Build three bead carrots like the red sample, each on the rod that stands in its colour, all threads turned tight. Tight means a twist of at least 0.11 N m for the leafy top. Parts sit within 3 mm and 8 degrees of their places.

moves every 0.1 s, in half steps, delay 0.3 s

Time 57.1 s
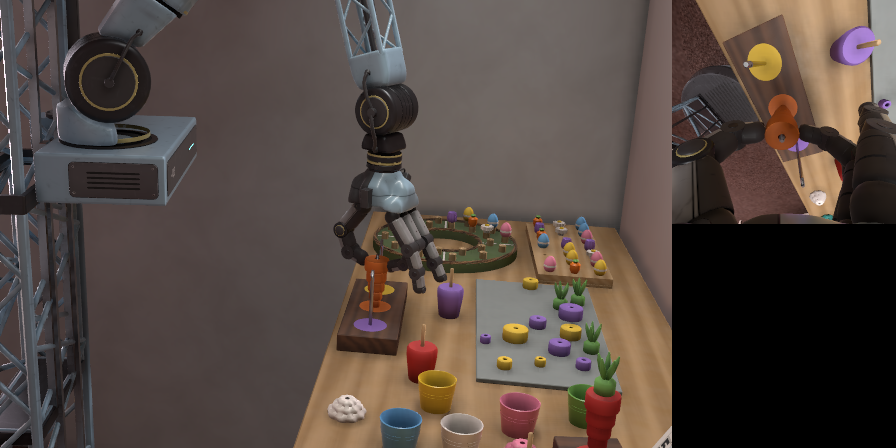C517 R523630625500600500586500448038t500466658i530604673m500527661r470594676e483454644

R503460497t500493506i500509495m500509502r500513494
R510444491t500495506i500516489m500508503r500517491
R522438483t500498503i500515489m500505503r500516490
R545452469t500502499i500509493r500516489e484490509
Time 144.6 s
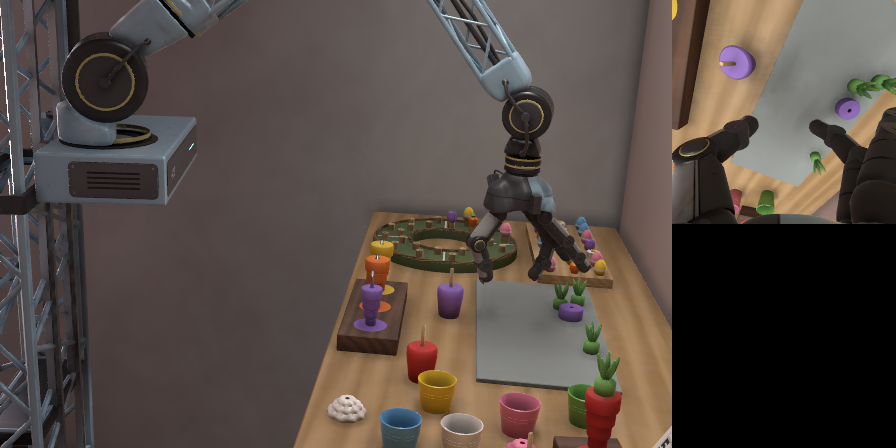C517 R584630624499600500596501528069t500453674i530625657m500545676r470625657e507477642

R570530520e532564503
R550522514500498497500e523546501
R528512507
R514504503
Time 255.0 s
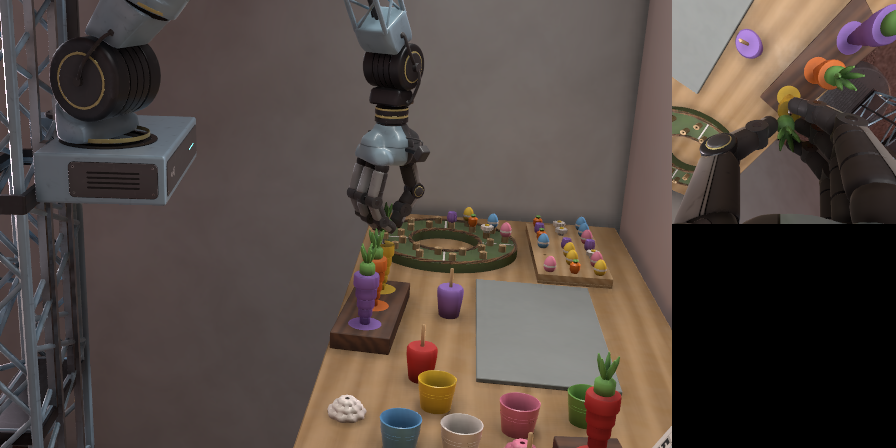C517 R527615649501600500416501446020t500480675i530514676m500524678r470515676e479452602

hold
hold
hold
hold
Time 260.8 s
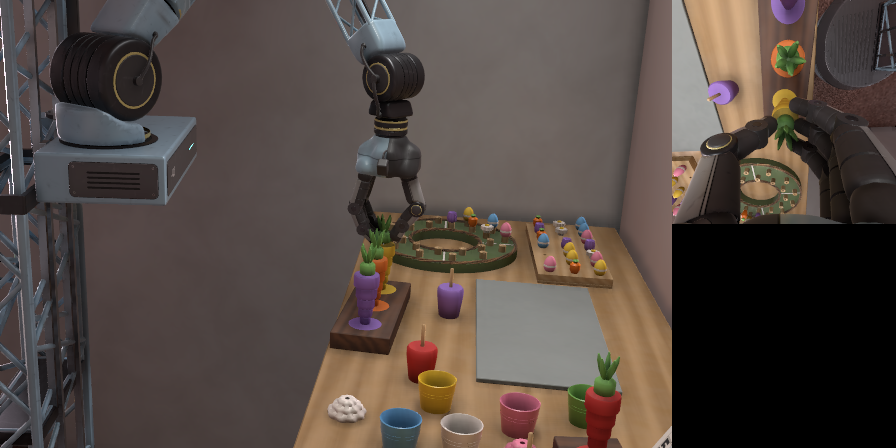C517 R527620646500600500405500531021t500479676i530515677m500523679r470516677e465464693

Rm500494498
Ri500501500r500501500
R500500500499498501500t500501500m500496499
R501500499499496501500i500499500m500499500
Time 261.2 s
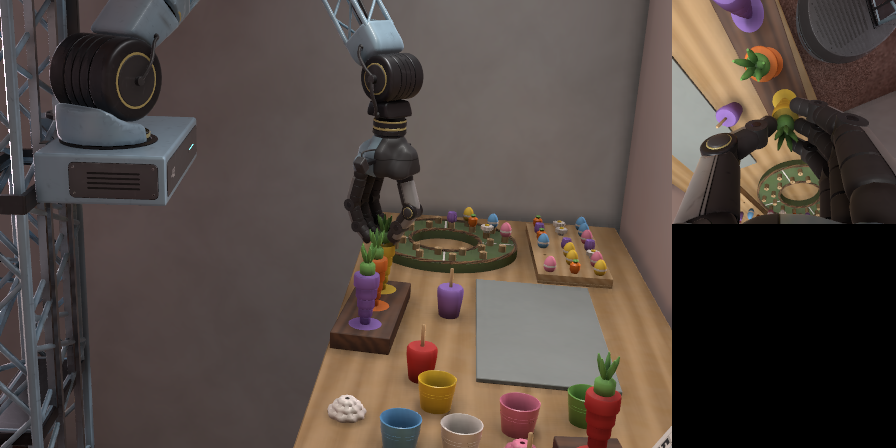C517 R526620646501600501420500560021t500479676i530516677m500523679r470516677e464469699

R500500500500490500500t500499500i500499500m500501500
R500498500500474500500i500501500
R500492500500456500500t500499500i500502500m500501500r500501500
R499488501500434500500t500499500i500503500m500501500r500502500
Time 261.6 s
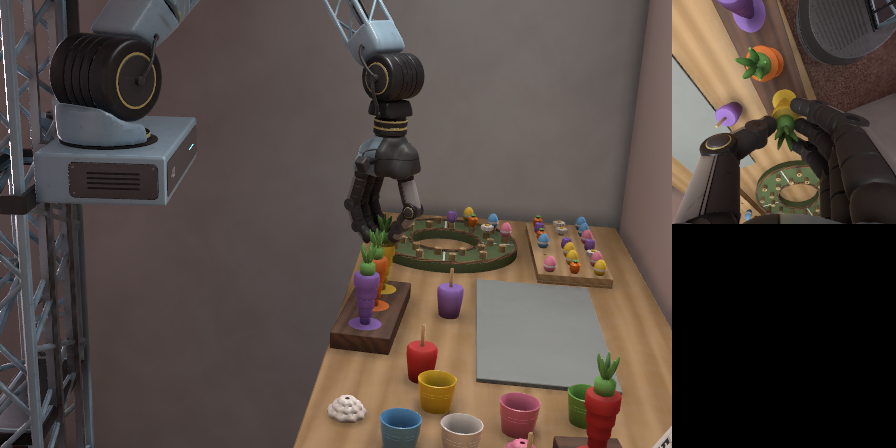C517 R527620646500600500419500558022t500479676i530516677m500524679r470517677e464469699

R497486503500420500500t500496500i500504500m500504500r500504500
R497490500500408500500t500492500i500509501m500506500r500509501
R499494501500400500500i500509501r500509501
R500496500501398499500m500502499e508468447
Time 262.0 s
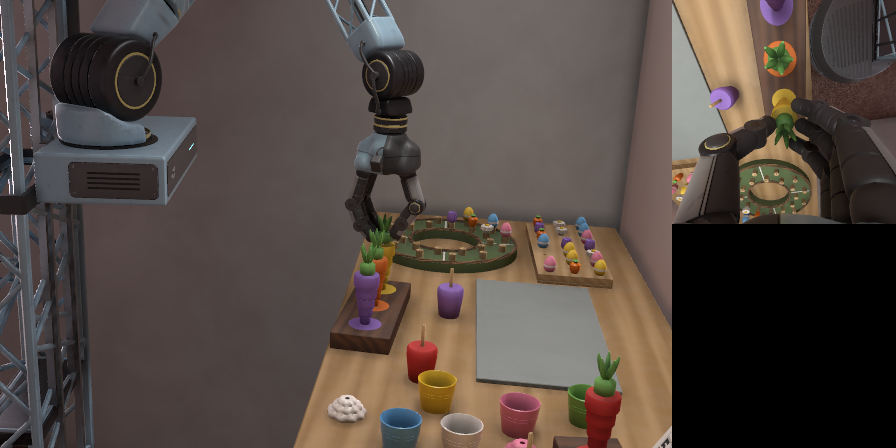C517 R526618646500600500403500526025t500477676i530518677m500525679r470518677e464465695

R503498500501398499500i500504500m500499499r500504500
R501500501500396500500
R501500501500394500500
R500498500500392500500m500499500
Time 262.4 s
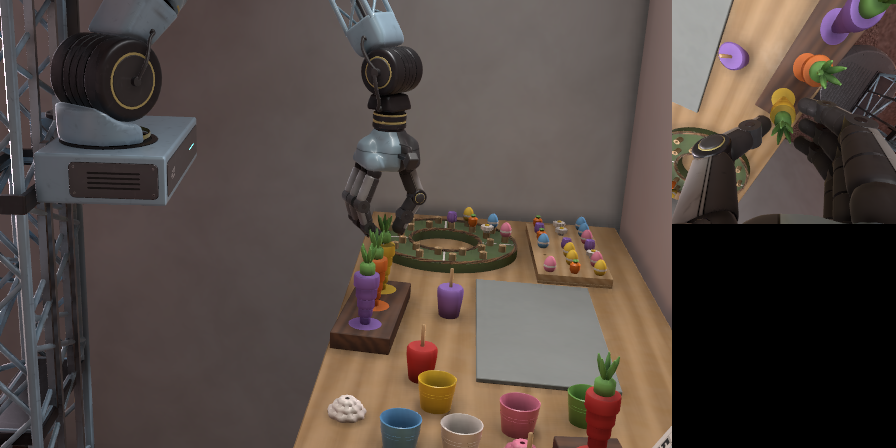C517 R526617647500600500409500458037t500470676i530527678m500530678r470527678e464457684

R499498499500392500500
R500500500500392500500
R500500500501390501500
R500498500501388501500
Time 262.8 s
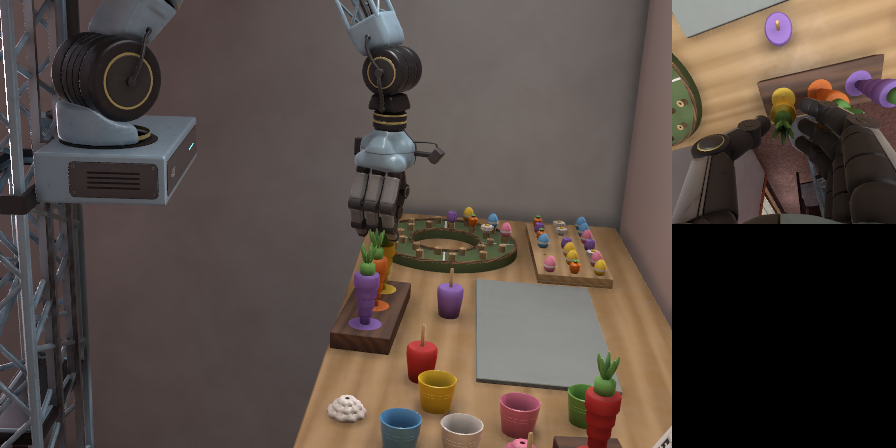C517 R526617647500600500463500407036t500470676i530528678m500529678r470528678e466452673

R500498500500386500500
R500500500501386499500
R500500500501388499500
R499500499501388501500
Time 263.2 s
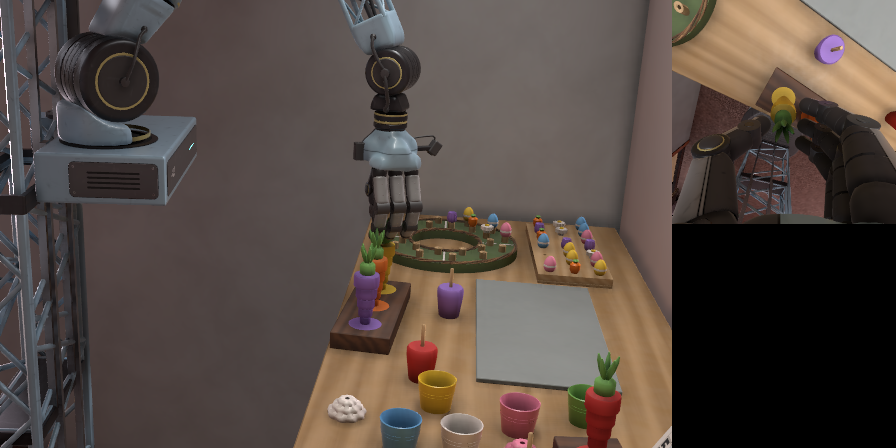C517 R526617647500600500540500408036t500470676i530528678m500529678r470528678e468449662

R500500500500388500500
R500500500500388500500
R499500499500388500500
R499500499500386500500
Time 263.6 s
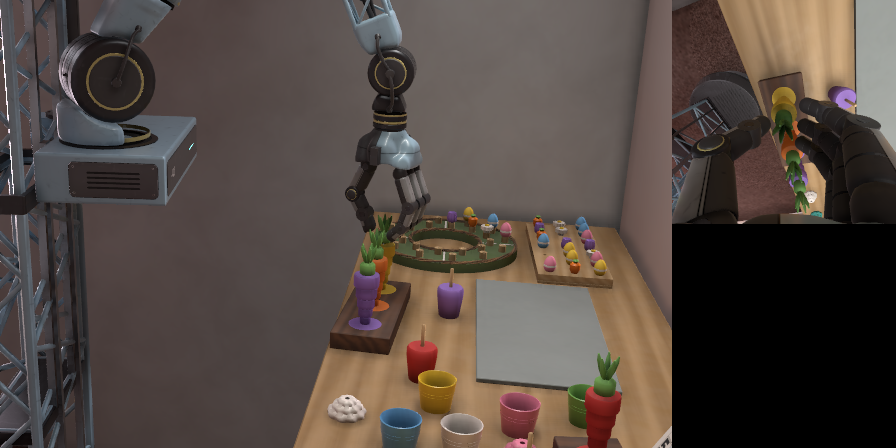C517 R526617647500600500594500465036t500470676i530528678m500529678r470528678e470447651

R500500500500386500500e509498457
R500500500501388501500
R500500500501388501500
R500500497500388500500
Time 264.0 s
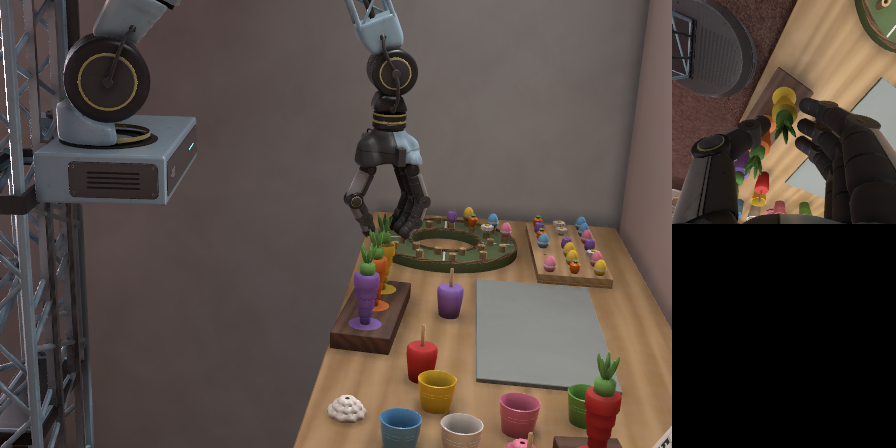C517 R526617647501600500590500543036t500470676i530528678m500529678r470528678e472446641

R501500499500388500500
R500500500500388500500
R500500500500388500500
R499500499501388501500e508506452
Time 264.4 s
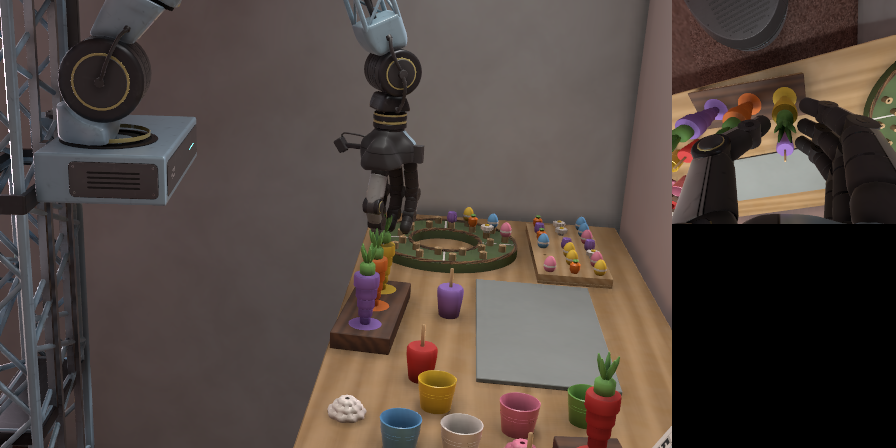C517 R526617646500600500532500595036t500470676i530528678m500529678r470528678e474446632

R500500500501388501500
R501500499501386499500
R501500499501386499500
R499500499500388500500
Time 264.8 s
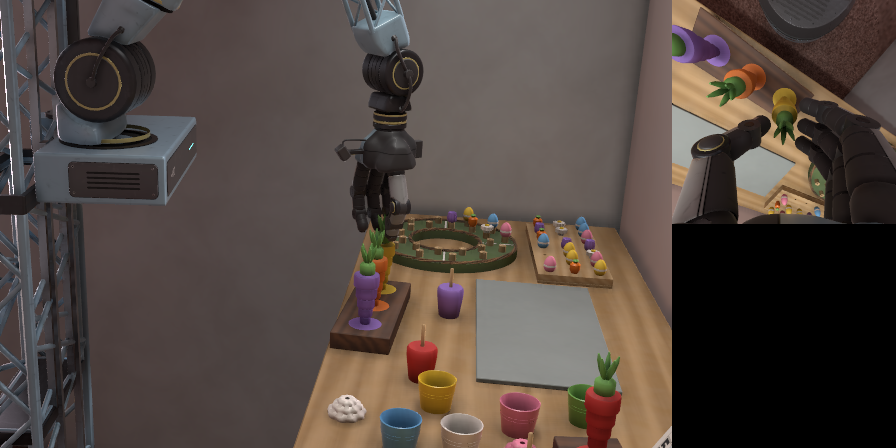C517 R526617647500600500455500589036t500470676i530528678m500529678r470528678e476447622

R500500500500388500500
R500500500500388500500
R500500500500390500500
R500500500500392500500
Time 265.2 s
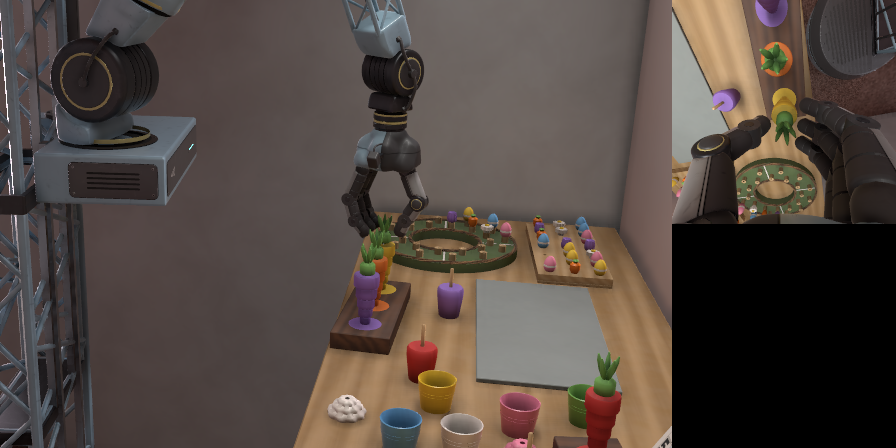C517 R526617646500600500408500538036t500470676i530528678m500529678r470528678e478449612

R501500501501394499500e511520447
R500500500501412499500
R500500500500452500500
hold
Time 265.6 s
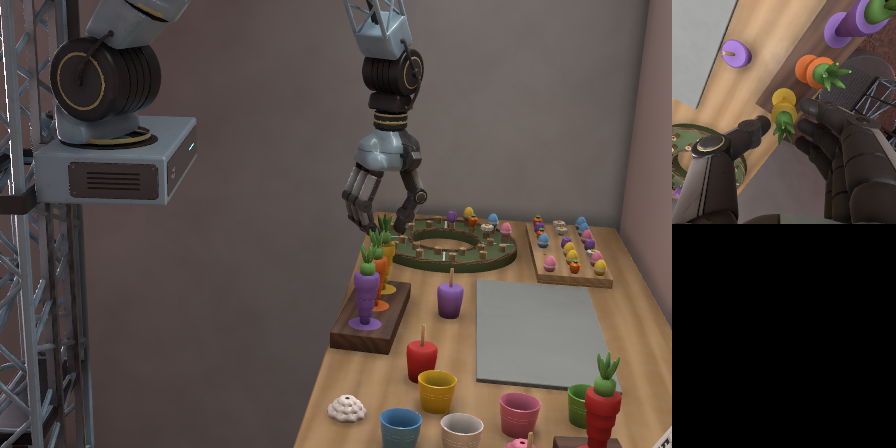C517 R526617647500600499412500453036t500470676i530528678m500529678r470528678e480453600

hold
hold
R500510500t500503500i500497500m500497500r500497500
R500520500t500505500i500495500m500494500r500495500e516516491
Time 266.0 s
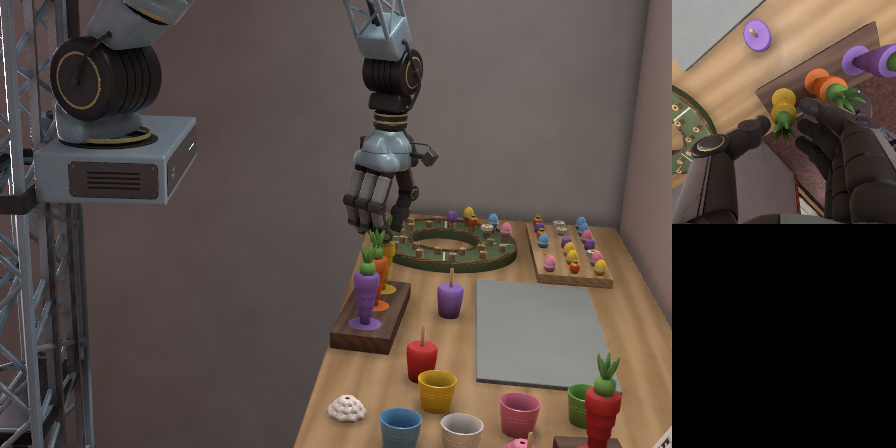C517 R526617647500600500430500429036t500470676i530528678m500529678r470528678e481455595

R500520500501504501500t500505500m500495500r500495500e518520484
R500512497t500505500i500495500m500495500r500495500e512516484
R500504500500504500500t500505500i500495500m500495500r500495500e506506492
R499502501t500505500i500495500m500495500r500495500
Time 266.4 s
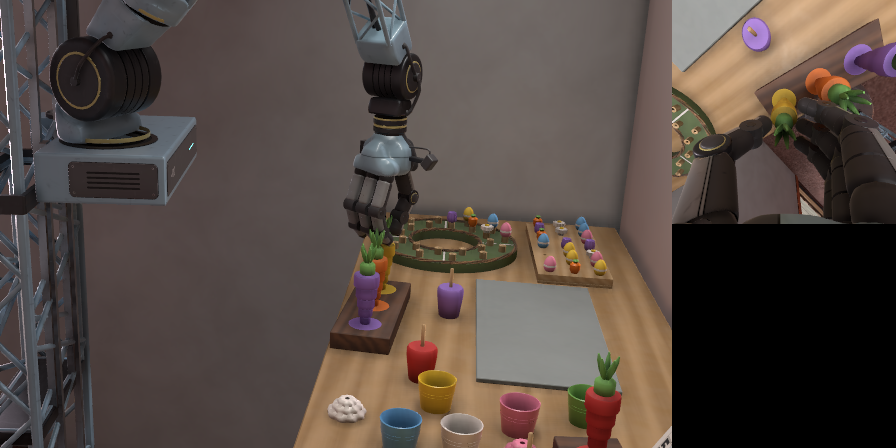C517 R526619647500600500430500429032t500471676i530526678m500526678r470526678e483456594

Rt500502499i500500499m500500499r500500499
R500500500500502500500t500505498i500500499m500498499r500499499
R500500500500508500500t500509496i500498499m500496498r500498499
R500500500500520500500t500510496i500497499m500495498r500497499
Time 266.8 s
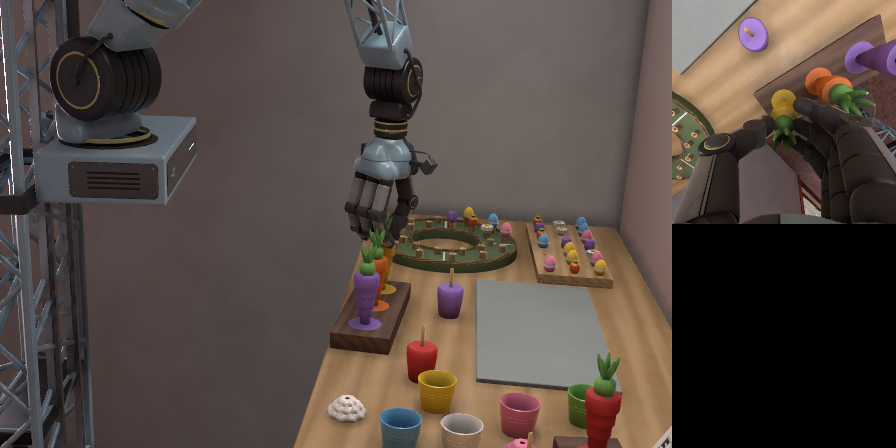C517 R527621646500600500428500431022t500476676i530520678m500522678r470520678e485458592

R497500500500552500500t500510497i500496499m500493498r500496499
R497500500500586500500
R497500500500604500500
R497500500500608500500m500492498
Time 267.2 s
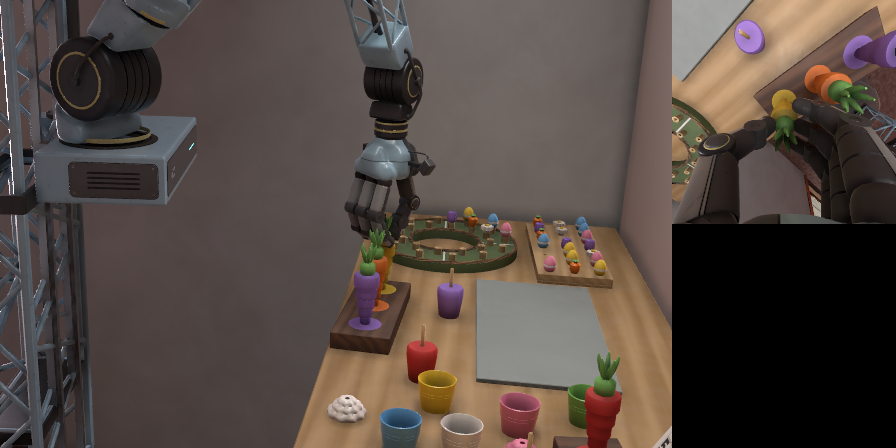C517 R527621647500600500421500438021t500478675i530518677m500522678r470518677e484458593

R497500500500610500500t500509497i500499500m500491498r500499500
R499500501500614500500
R499500501500614500500i500499500r500499500
R499500501499614501500
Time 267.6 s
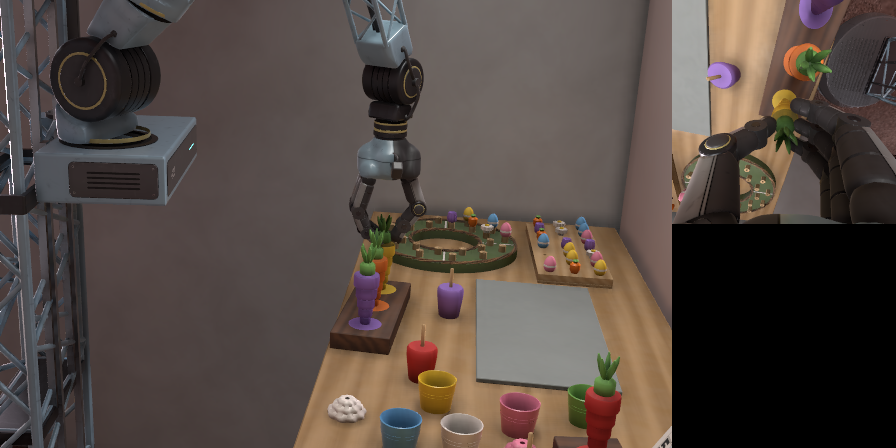C517 R527621646500600500400500496021t500479675i530516676m500523678r470516676e483454603

R500500503499614501500i500499500r500499500
R500500503500614500500m500490497
R500500503500614500500
R501500501500614500500
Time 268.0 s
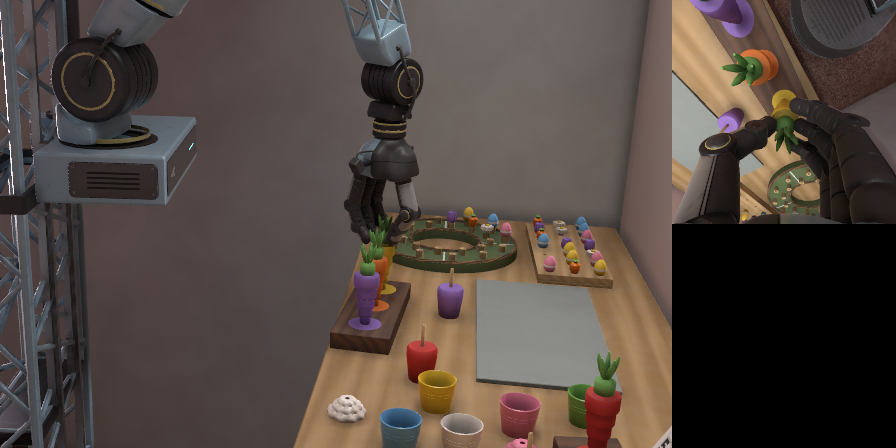C517 R526621646500600500427500568020t500479675i530516676m500523678r470515676e480450614

R503500503500614500500
R503500503500614500500
R504500502499612501500
R504500502499612501500
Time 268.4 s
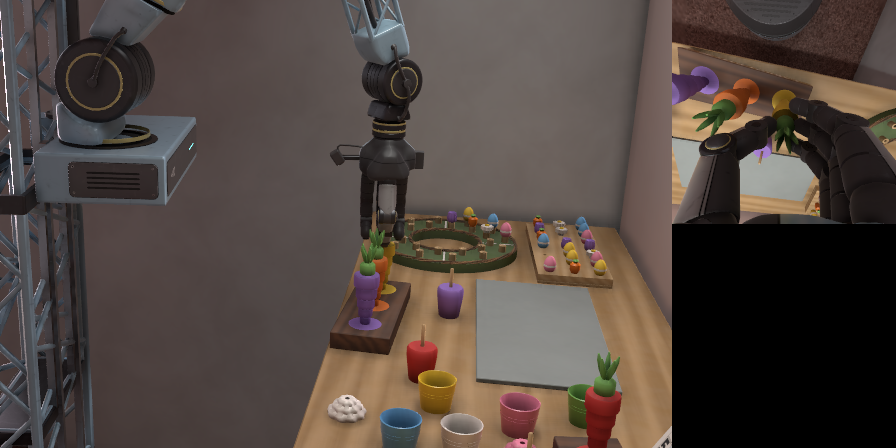C517 R526621646500600501508499600020t500479675i530515676m500523678r470514676e478449624

R503500500499614499500
R501500499499614499500
R501500499500614500500
R503500497499614501500
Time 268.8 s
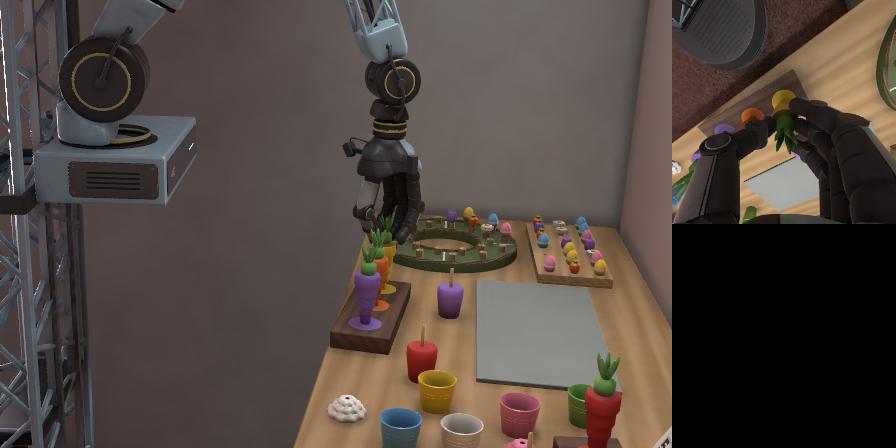C517 R526621647500600501577500564020t500479675i530515676m500523678r470514676e477448634

R503500497499614501500
R501500499500612500500e490506558
R499500499500612500500
R499500499500612500500
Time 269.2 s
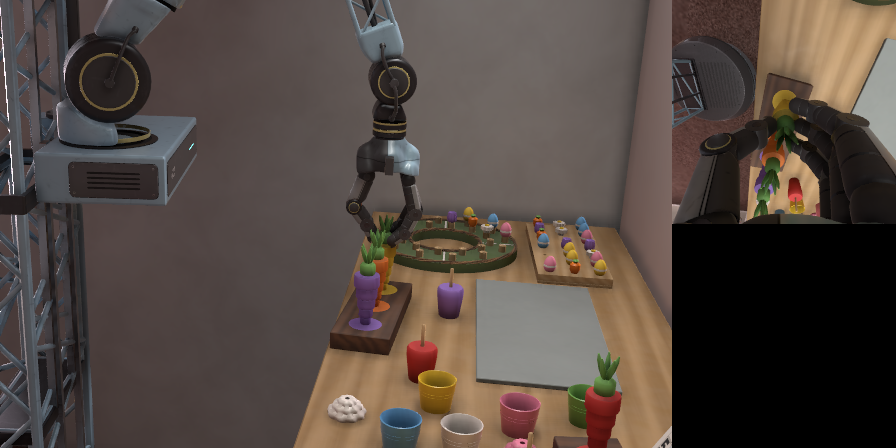C517 R526621647500600500599500489020t500479675i530515676m500523678r470514676e475448643

R499500499499612501500
R497500497499612501500
R497500497499612501500
R497500497500612500500
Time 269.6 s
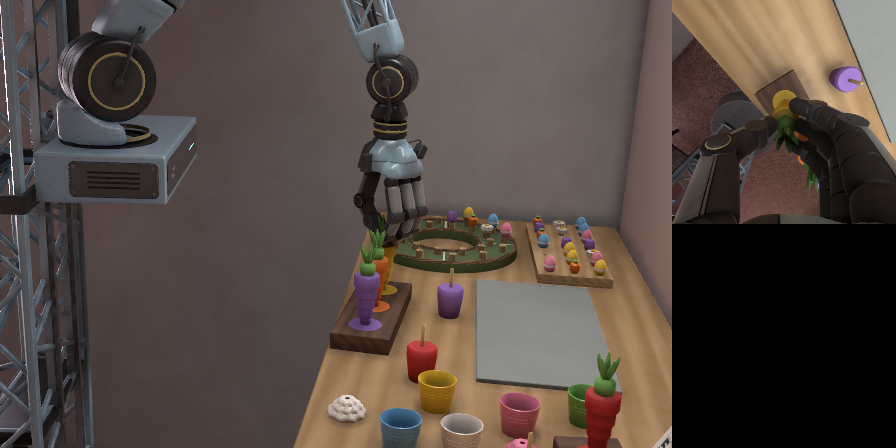C517 R527621647500600501561500421020t500479675i530515676m500523678r470514676e473449654

R497500497500612500500
R496500498500610500500
R497500500499608501500
R497500500499606501500
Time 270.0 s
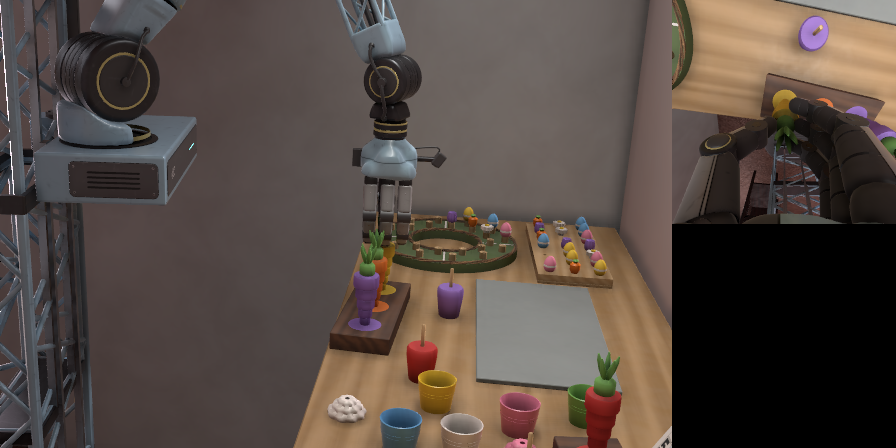C517 R527621647500600500487501401021t500479675i530515676m500523678r470514676e471452665

R499502499500606500500
R499500501500604500500
R499500501500600500500m500488497
R499500501500594500500e488530555
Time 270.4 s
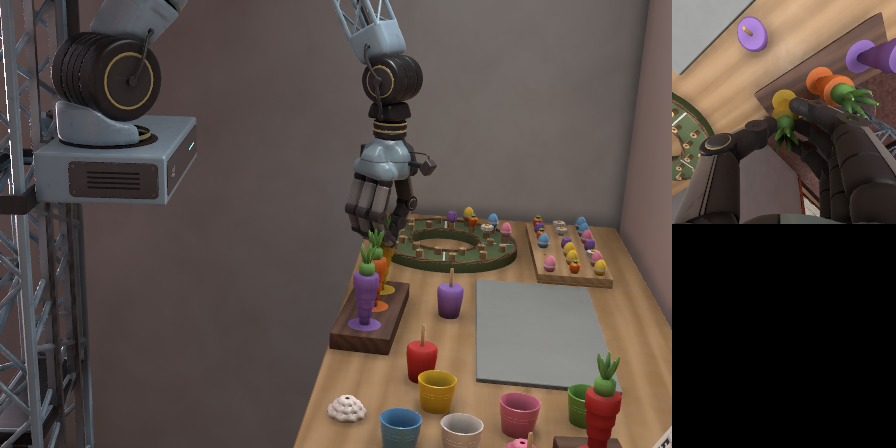C517 R526621646500600500422500438021t500479675i530515676m500523678r470514676e469456677

R499500501500588500500e489538562
R499502501500590500500
R500502503500594500500e489542559
R501500501500576500500
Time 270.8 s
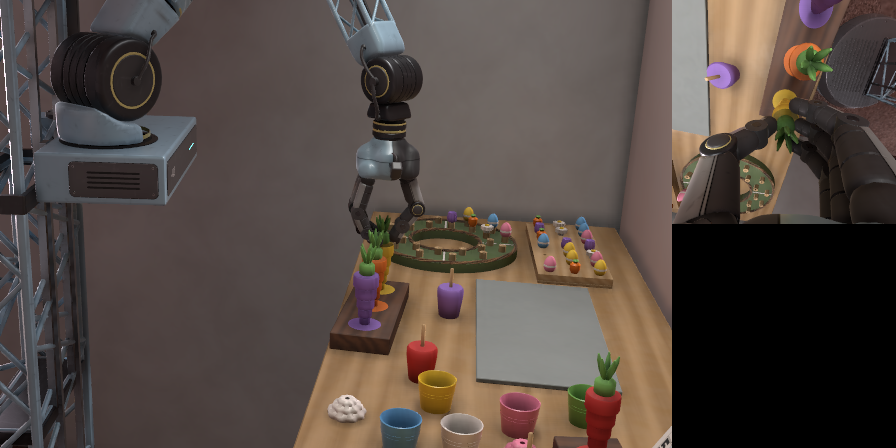C517 R526621646500600500400500503021t500479675i530515676m500523679r470514676e467461687

R501500501500540500500
hold
R500500500
hold
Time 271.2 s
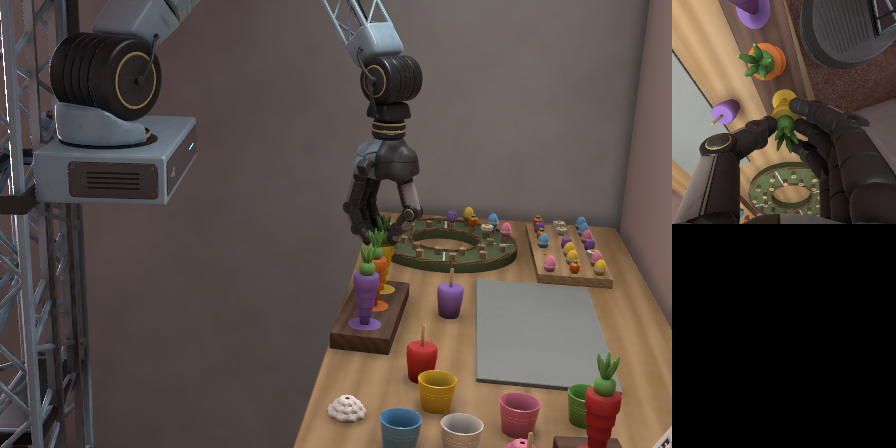C517 R526621647500600500417500556021t500479675i530515676m500523679r470514676e464469699

R500500500500498500500t500504499m500494498
R500500500500496500500t500501500m500500501
R500498500500486500500t500499500i500501500m500501500r500501500
R499494501500468500500
R499490501500448500500t500499499i500502500m500501499r500502500
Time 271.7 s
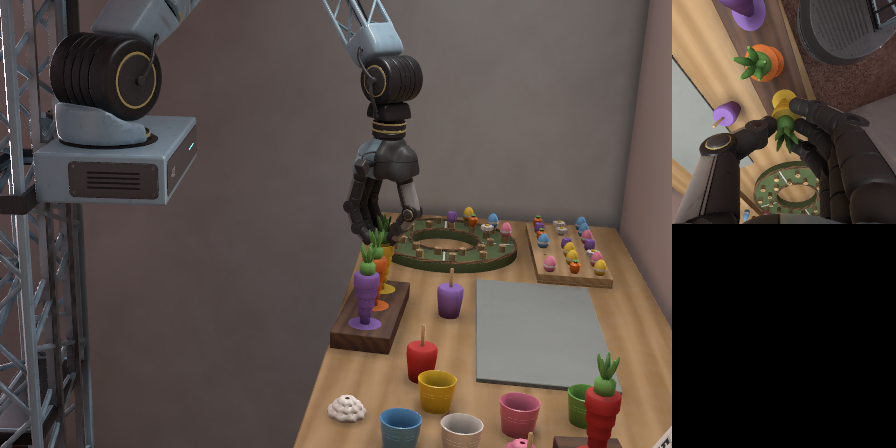C517 R526621647500600500418500557021t500479675i530515676m500523679r470514676e464469699

R499484501500430500500t500499499i500502500r500502500
R497482500500416500500t500496499i500506500m500505500r500506500
R499488501500406500500t500492500i500510501m500506500r500510501
R500494500500400500500t500493501i500510502m500503500r500510502
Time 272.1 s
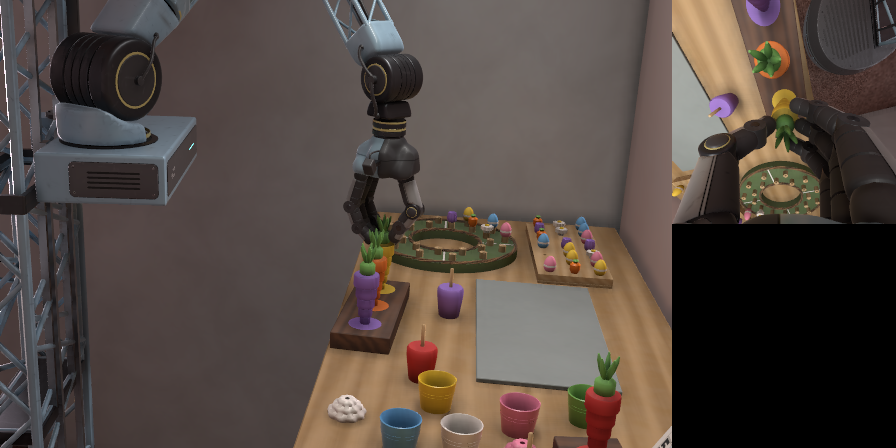C517 R526620647500600500408500539024t500477676i530516676m500525679r470515676e464466696

R500498500500398500500e506472451
R500498500500396500500i500504501r500504501
R500498500500394500500
R501498499501394499500
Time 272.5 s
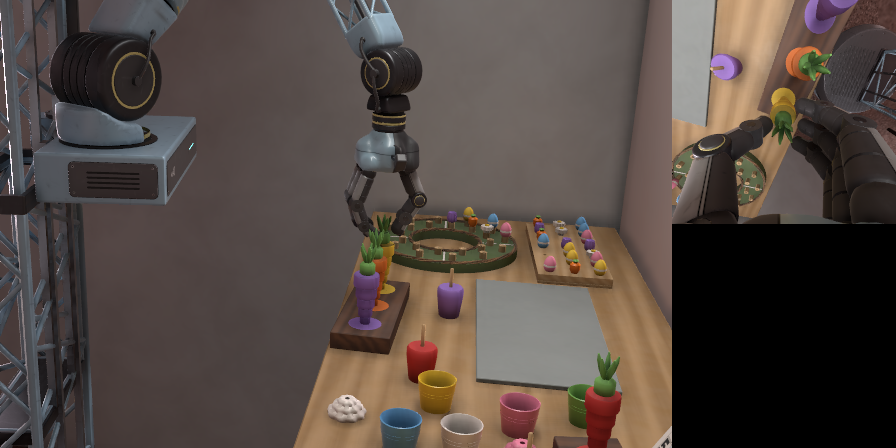C517 R526617647500600500401500485033t500472675i530523677m500529679r470522677e464459686

R501500499501394499500r500501500
R500500500500392500500
R499500501500390500500
R499498501500388500500
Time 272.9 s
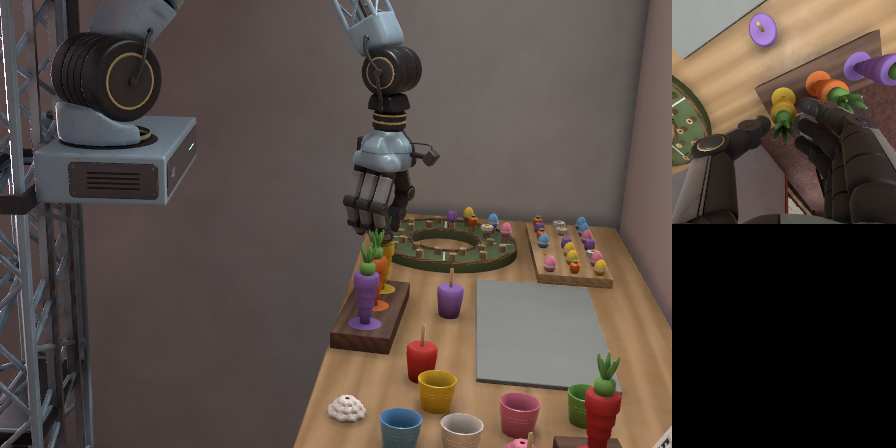C517 R526617647500600500437500422036t500470676i530528678m500529679r470527678e466453675

R499498499500388500500
R500500500501388501500
R501500501501388501500e512490451
R501500499500388500500
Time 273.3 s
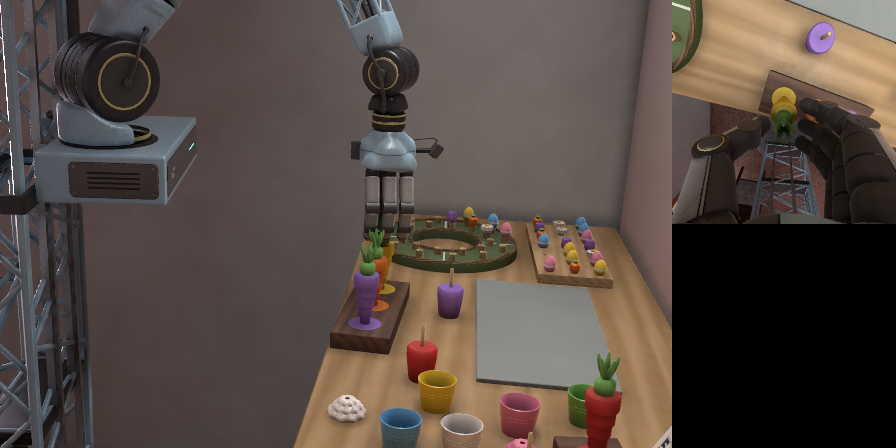C517 R526617647500600500519500402036t500470676i530528678m500529679r470528678e468449664

R499500499501388499500
R500500500501388499500
R500498500501388501500
R500500500500386500500
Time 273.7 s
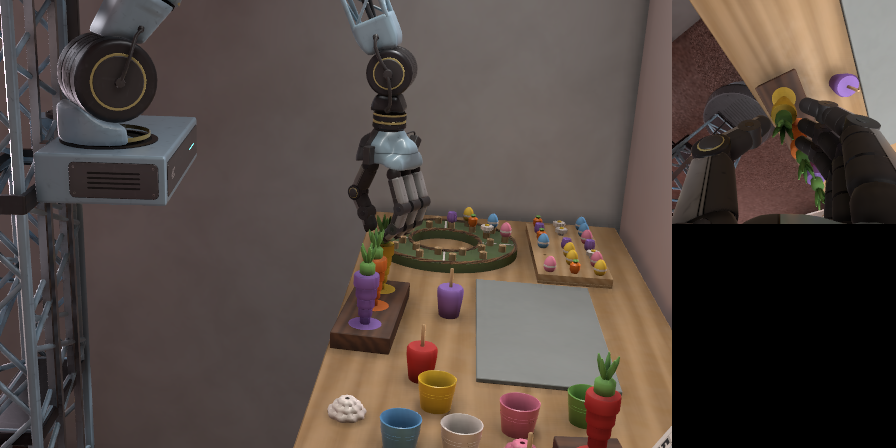C517 R526617647500600500584500445036t500470676i530528678m500529679r470528678e470447654

R500500500500386500500
R499500499500388500500
R499500499500388500500
R500500500500388500500e509500457
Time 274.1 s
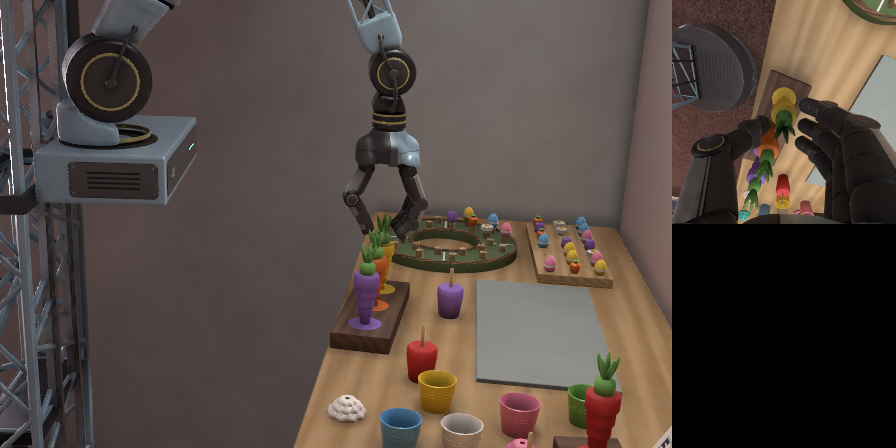C517 R526617647500600500598500522036t500470676i530528678m500529679r470528678e472446643

R501500499501388501500
R501500499500388500500
R499500499500388500500
R497500500500388500500
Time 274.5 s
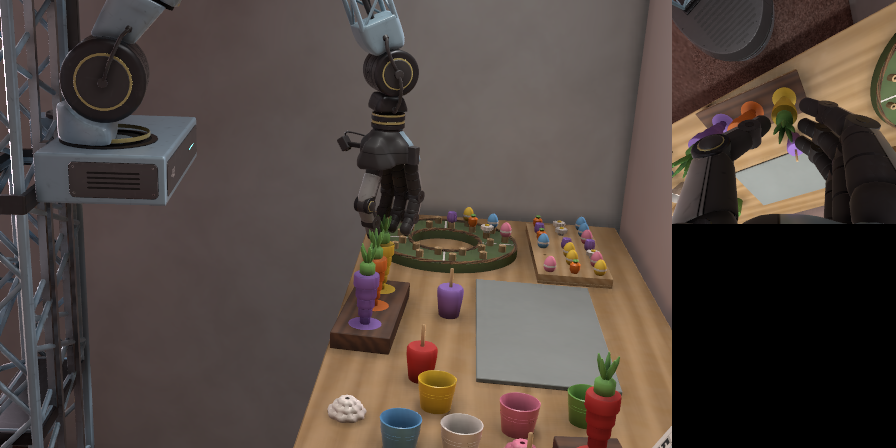C517 R526618647501600500552500585036t500470676i530528678m500529679r470528678e473446634

R500500500500388500500
R501500499500388500500e511508452
R501500499500388500500
R500500500501386501500
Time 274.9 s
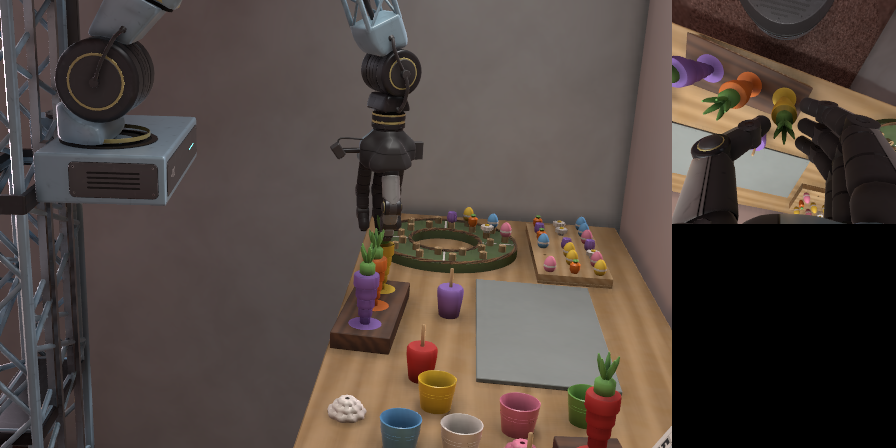C517 R526617647500600500475500597036t500470676i530528678m500529679r470528678e475446624

R500500500501386501500
R501500499501388499500e509514448
R500500500501390499500
R499500501500392500500
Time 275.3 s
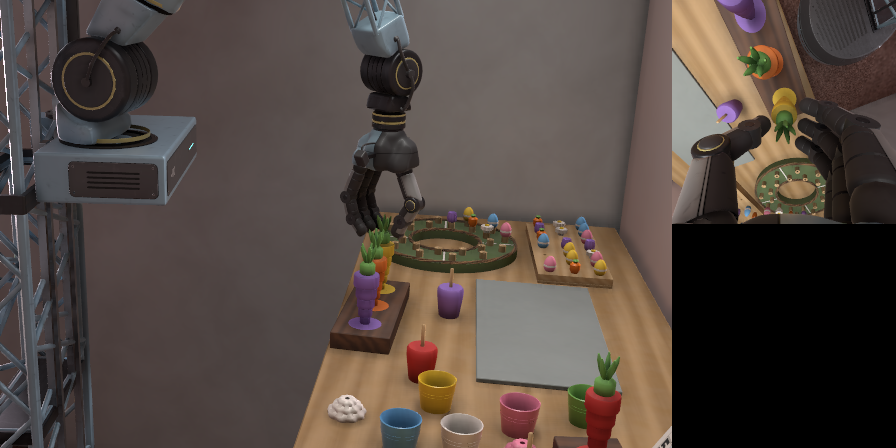C517 R526617647500600500413500549036t500470676i530528678m500529679r470528678e478448614

R501500499500392500500
R501500499500394500500
R500500500500424500500
R500500500500464500500
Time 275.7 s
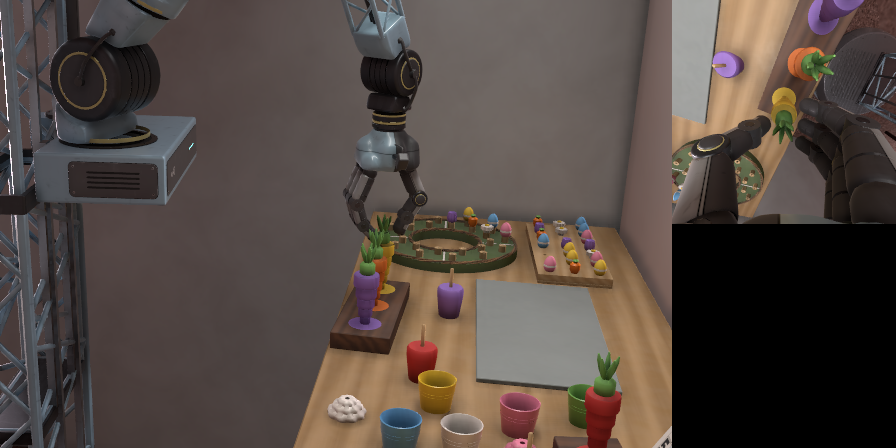C517 R526617647500600500404500473036t500470676i530528678m500529679r470528678e480452603

hold
hold
R500510500t500501500i500499500m500498500r500499500
R500520500t500504500i500496500m500495500r500496500e514514495
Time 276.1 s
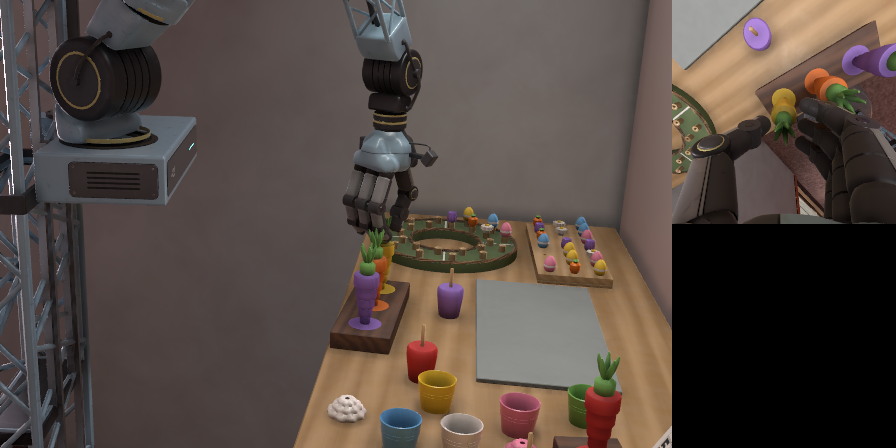C517 R526618647500600500431500428036t500470676i530528678m500529679r470528678e482455595

R500520500500504500500t500505500i500495500m500494500r500495500e517518489
R500512500500506500500t500505500i500495500m500494500r500495500e512514486
R500504500t500505500i500495500m500494500r500495500
Rt500505500i500495500m500495500r500495500
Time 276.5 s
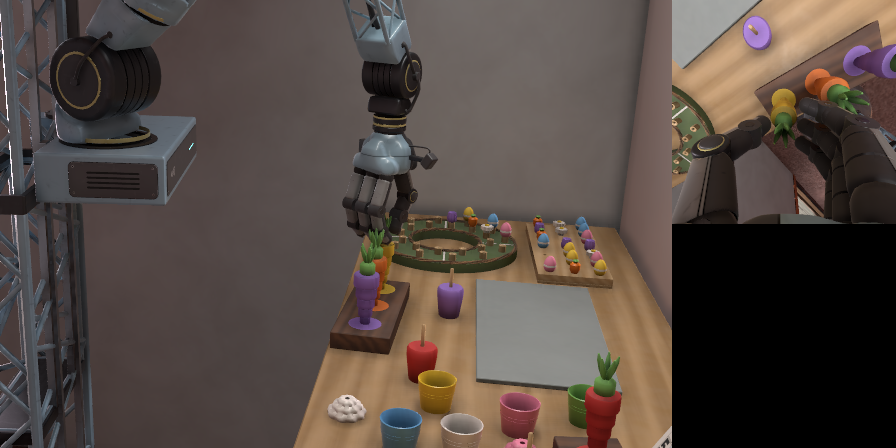C517 R526619647500600500431500428034t500471676i530527678m500528679r470527678e483456594

Rt500501500i500499500m500498499r500499500
Rt500504498i500499499m500496498r500499499
R500500500500508500500t500509496i500498498m500494497r500497498
R500500500500520500500t500510496i500496498m500493497r500496498
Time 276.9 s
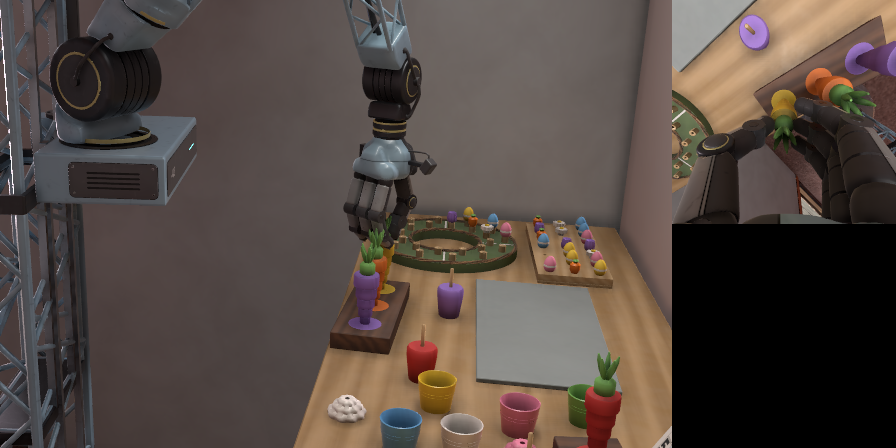C517 R526621647500600500429500429023t500476676i530521678m500522679r470521678e485458593

R499500499500552500500t500510497i500496499m500492498r500496499
R499500499500582500500
R497498500500602500500
R497500500500606500500m500491497r500499500
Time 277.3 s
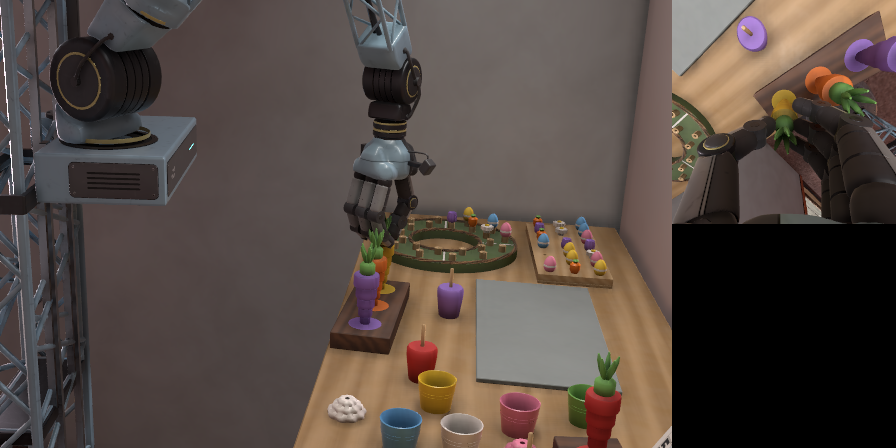C517 R526621647500600500425500434021t500478675i530519676m500522678r470518677e485458594

R497500500500610500500t500509497i500499500m500490497r500499500
R499500501500612500500
R499500501500612500500
R499500501500612500500
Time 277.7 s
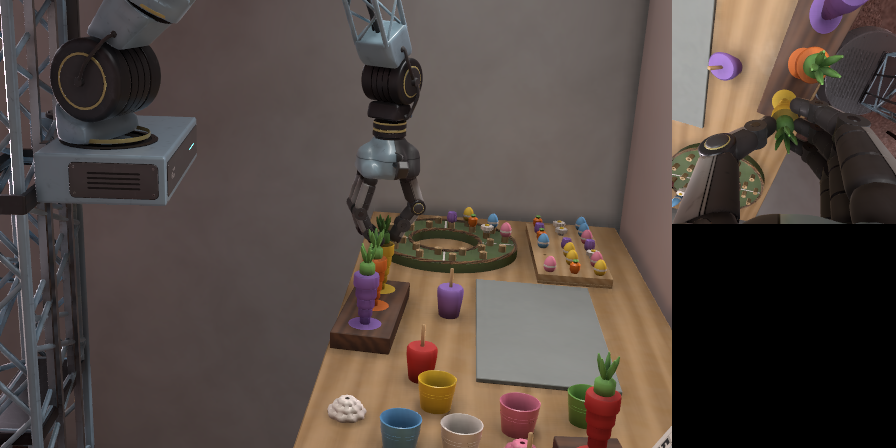C517 R526621647500600500401500484021t500478675i530516676m500522678r470516676e483454603

R499500501500614500500
R500500503500614500500
R501500501500612500500
R501500501500612500500
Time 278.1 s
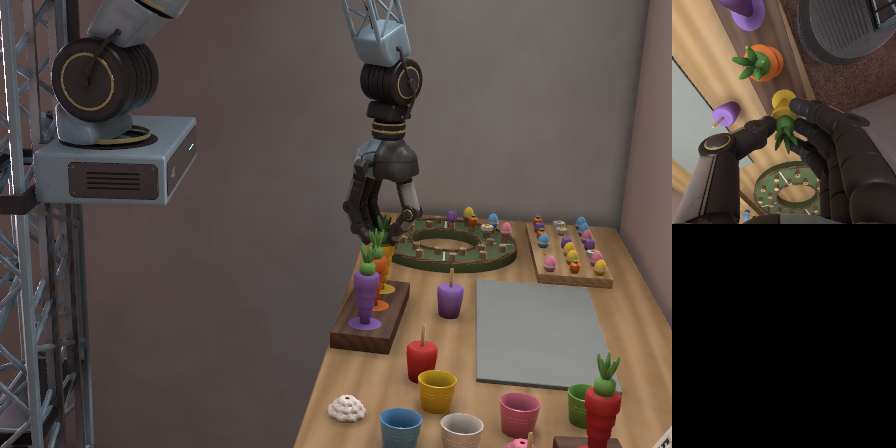C517 R526621647500600500425500566020t500478675i530515676m500522678r470515676e480450614

R503500503499614501500
R503500503499614501500
R504500502500612500500
R503500500500612500500
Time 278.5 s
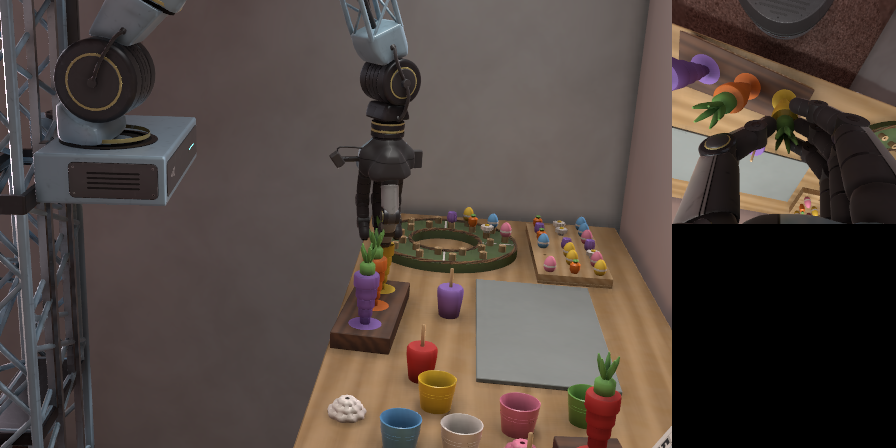C517 R525621647500600500495500600020t500479675i530515676m500522678r470515676e478448624

R501500499500614500500
R501500499499614501500e490500558
R501500499499612501500
R501500499500612500500
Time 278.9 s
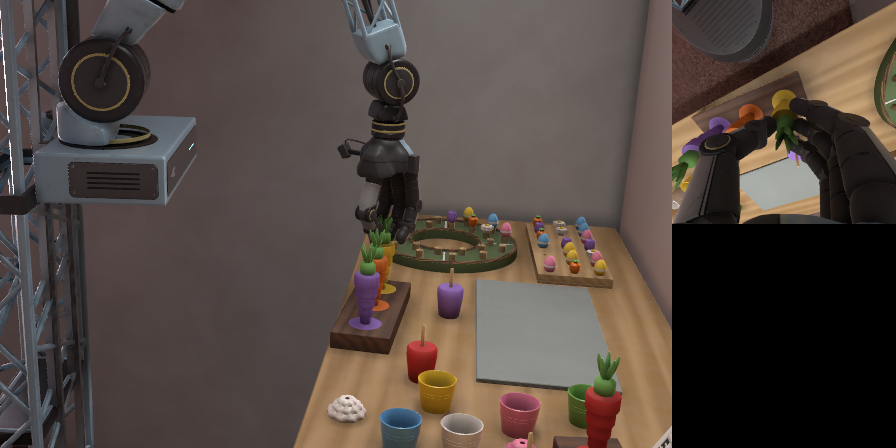C517 R526621647500600500568500573020t500479675i530515676m500523678r470515676e477448634

R499500499500614500500
R499500499499614501500
R499500499499612501500m500488497r500499500
R499500499499612501500
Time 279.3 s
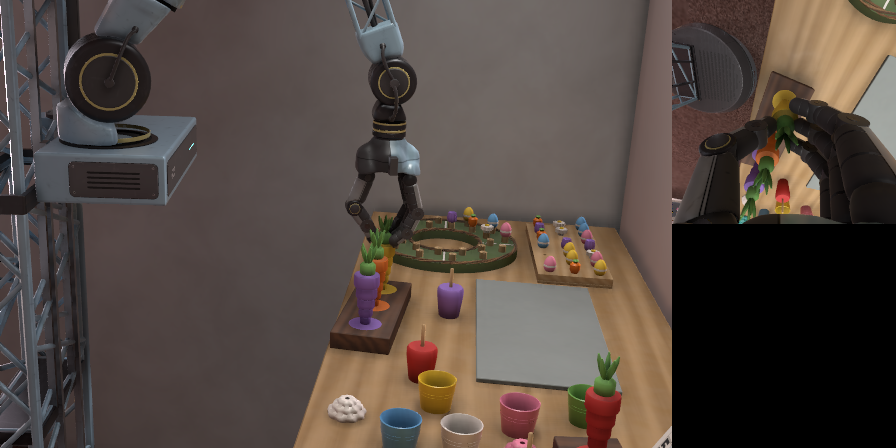C517 R526621647500600501600500502020t500479675i530515676m500523679r470515676e475448644

R497500497500612500500
R497500497500614500500
R499500499499614501500
R499502499499612501500
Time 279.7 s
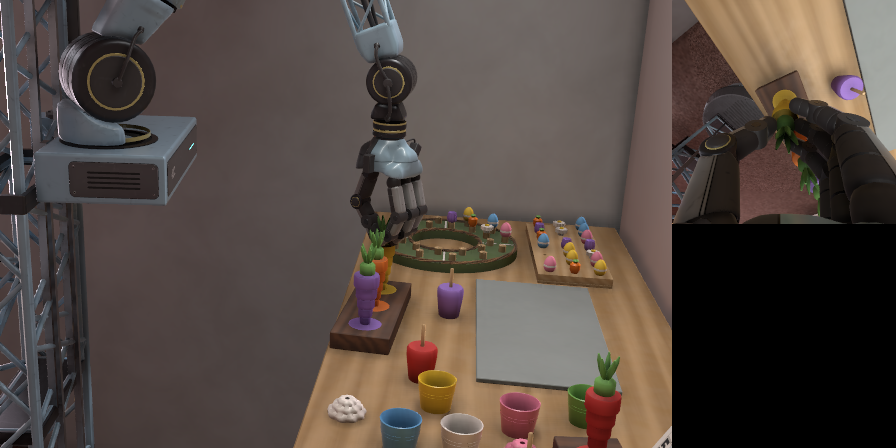C517 R526621647500600500571500429020t500479675i530515676m500523679r470515676e473449654

R499502501500610500500
R497500500500610500500e487520560
R497502500500608500500
R499502501500608500500
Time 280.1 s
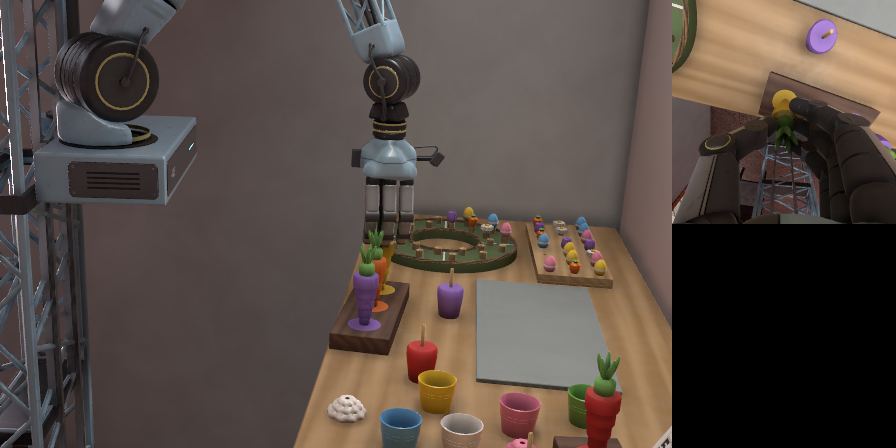C517 R526621647500600500508500400020t500479675i530515676m500523679r470514676e471452665

R500500500500606500500
R499502501500604500500
R499502501500600500500
R499502501500594500500
